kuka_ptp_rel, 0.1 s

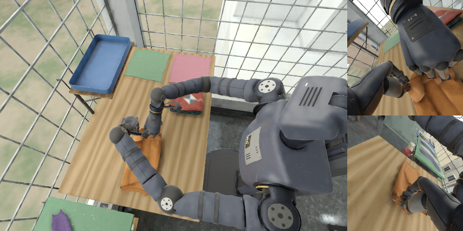R joints 55 25 -45 93 78 -85 -34, 529 -51 82, 0 0 -100, 9 100 0, 1, tips 14 36 125, 21 51 126, 4 52 126, -12 47 122, -27 49 109. L joints 76 6 -67 50 92 -70 -46, 642 -48 83, 1 -1 -100, -13 99 -1, 2, tips 14 -35 125, 21 -51 126, 4 -52 126, -12 -47 122, -27 -49 109. Torso joints 619. Base. Camera 364 259 934, 11 -44 -89, -98 -20 -2

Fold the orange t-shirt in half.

R: PTP_REL {A1 0.88, A2 -1.01, A3 -0.42, A4 -0.32, A5 -0.30, A6 -0.47, A7 0.98}
R: GRIP(0.5)
L: PTP_REL {A1 0.17, A2 0.97, A3 0.32, A4 0.93, A5 0.18, A6 -0.60, A7 0.14}
L: GRIP(0.0)
